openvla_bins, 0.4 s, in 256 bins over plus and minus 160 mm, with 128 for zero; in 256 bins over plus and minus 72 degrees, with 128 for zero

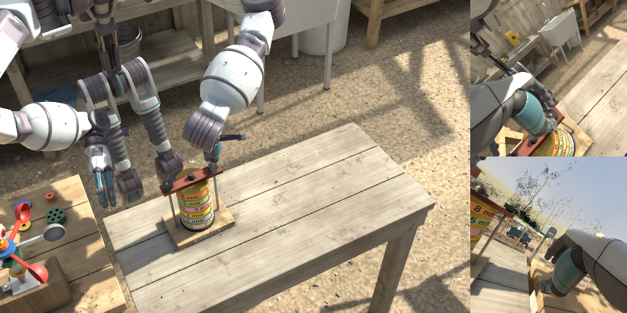R -380 127 1532, 16 98 14, 13 12 -98, 50, tips 21 23 153, 33 93 155, 9 93 154. L -67 13 1492, 5 71 70, 16 69 -71, 27, tips 22 -33 153, 34 -79 153, 9 -81 153. Base. Camera 2088, -5 -70 -71

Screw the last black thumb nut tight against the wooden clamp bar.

128 128 128 128 128 128 107 128 128 128 128 128 128 128 128 128 128 127 127 123 74 74 99 128 136 129 128 120 129 128 121 129 128 128 128
